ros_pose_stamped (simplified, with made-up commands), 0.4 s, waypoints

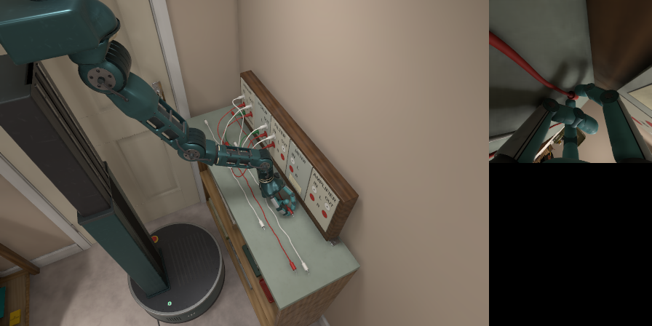R 523 -242 857, 34 -71 -62, 27 -56 78, 26, tips 0 30 106, 15 8 153, -15 9 153. Base. Camera 151 -727 1864, 23 59 -77, 92 -39 -2
pose: {position: {x: 0.5228, y: -0.2417, z: 0.8569}, orientation: {x: 0.879, y: 0.199, z: 0.096, w: 0.423}}
gripper: {position: 0.0257}
thumb: {thumb_x: 0.0000, thumb_y: 0.0296, thumb_z: 0.1063}
index: {index_x: 0.0146, index_y: 0.0084, index_z: 0.1526}
middle: {middle_x: -0.0147, middle_y: 0.0085, middle_z: 0.1528}
base: {forward: 0.0000, left: 0.0000, turn_left: 0.000}

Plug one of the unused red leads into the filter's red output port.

pose: {position: {x: 0.5207, y: -0.2406, z: 0.8477}, orientation: {x: 0.880, y: 0.200, z: 0.096, w: 0.420}}
gripper: {position: 0.0110}
thumb: {thumb_x: 0.0000, thumb_y: 0.0295, thumb_z: 0.1061}
index: {index_x: 0.0121, index_y: 0.0069, index_z: 0.1516}
middle: {middle_x: -0.0106, middle_y: 0.0062, middle_z: 0.1517}
base: {forward: 0.0001, left: 0.0000, turn_left: 0.000}
